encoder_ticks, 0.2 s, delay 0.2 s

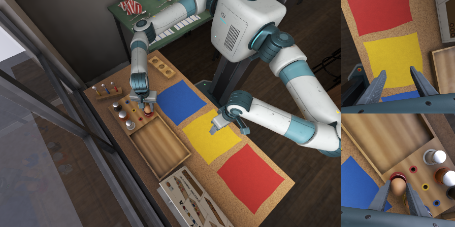R joints 82 3 -81 69 79 -94 12, 672 62 84, 0 0 -100, 80 -60 0, 43. L joints 92 74 -83 130 -84 95 -33, 436 379 166, 0 -1 -100, 100 1 0, 66. Torso joints 666. Base. Camera 767 482 892, -22 -37 -91, -86 52 -1
2977,2085,1124,2838,2947,974,2183,43,3091,2887,1099,3531,1088,3134,1676,66,666,0,0,2048

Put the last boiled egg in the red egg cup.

2973,2085,1123,2837,2943,978,2183,41,3091,2887,1099,3530,1088,3134,1675,66,666,0,0,2048
